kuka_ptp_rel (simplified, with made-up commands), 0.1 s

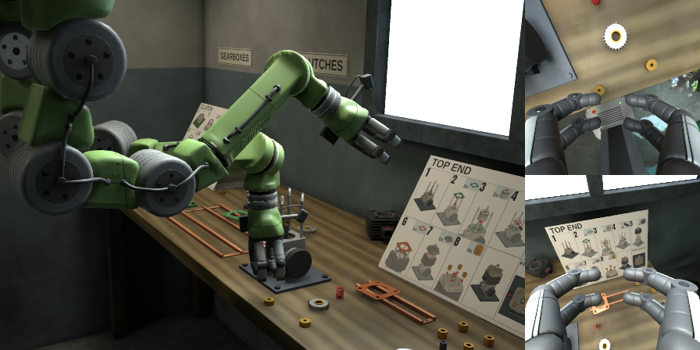R joints -6 -17 83 62 136 92 -101, 657 -210 330, 78 -20 -59, -25 -97 0, 27, tips 19 -22 130, 18 22 130, -18 22 131, -18 -22 130. L joints -37 -7 78 25 39 -111 144, 456 -103 67, 3 -9 -99, -34 -94 8, 30, tips 19 23 131, 18 -23 131, -18 -23 130, -18 23 130. Torso joints 725. Base. Camera -103 -1066 548, 48 85 -23, 87 -49 1

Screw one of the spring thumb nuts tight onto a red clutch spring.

R: GRIP(27.4)
L: PTP_REL {A1 -0.27, A2 0.92, A3 -0.88, A4 -1.21, A5 -0.62, A6 -0.39, A7 1.65}
L: GRIP(29.9)
